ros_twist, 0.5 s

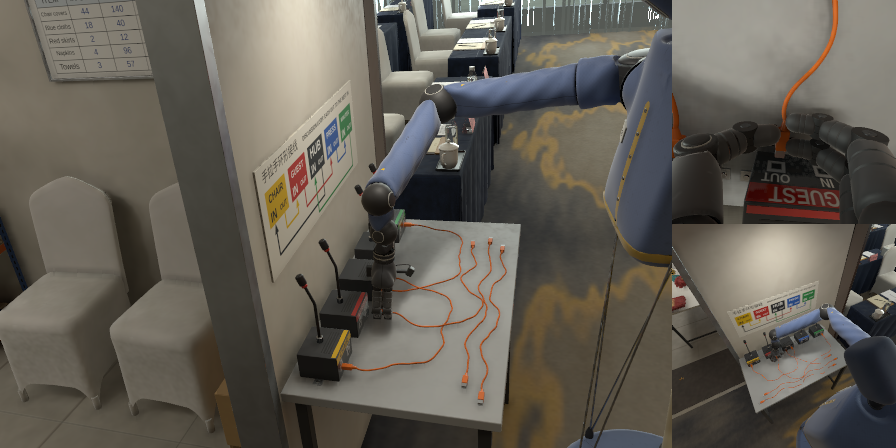R 772 11 29, 6 3 -100, 0 100 3, 5, tips 0 -16 159, 15 11 160, -15 13 161. Base. Camera 530 1491 1085, 21 -87 -45, -98 -18 -10

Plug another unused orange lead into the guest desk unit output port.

twist: {linear: {x: 0.015, y: -0.001, z: 0.000}, angular: {x: 0.00, y: 0.00, z: -0.02}}
gripper: {position: 0.000}
thumb: {thumb_x: 0.000, thumb_y: 0.000, thumb_z: 0.000}
index: {index_x: 0.000, index_y: 0.000, index_z: 0.000}
middle: {middle_x: 0.000, middle_y: 0.000, middle_z: 0.000}
cmd_vel: {linear: {x: 0.000, y: 0.000}, angular: {z: 0.000}}
